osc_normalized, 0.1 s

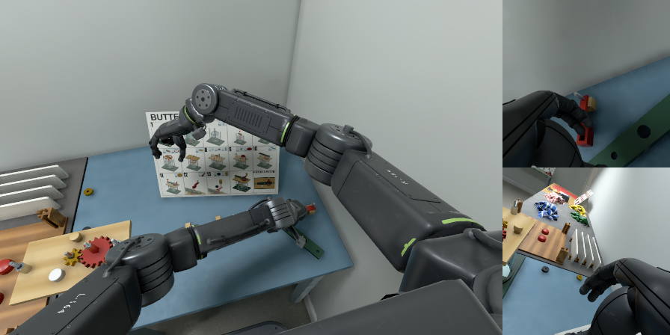R 580 86 264, -15 23 -96, 36 92 16, 46, tips 13 10 104, 20 68 105, 5 69 105, -9 34 55, -18 33 50. L 402 -227 59, 1 1 -100, -53 85 0, 44, tips 13 -11 104, 20 -68 105, 5 -67 105, -8 -34 56, -18 -33 51. Base. Camera 128 -20 739, 60 -15 -79, -25 -97 0

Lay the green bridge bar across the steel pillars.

[0.000, 0.000, 0.000, 0.000, 0.000, 0.000, -0.13, 0.000, 0.000, 0.000, 0.000, 0.000, 0.000, 0.000, 0.000, 0.000, 0.000, 0.000, 0.000, 0.000, 0.000, 0.000, 0.000, -0.004, -0.003, 0.000, 0.000, 0.000, -0.08, 0.000, 0.000, 0.000, 0.000, 0.000, 0.000, 0.000, 0.000, 0.000, 0.000, 0.000, 0.000, 0.000, 0.000, 0.000, 0.000, 0.000, 0.000]
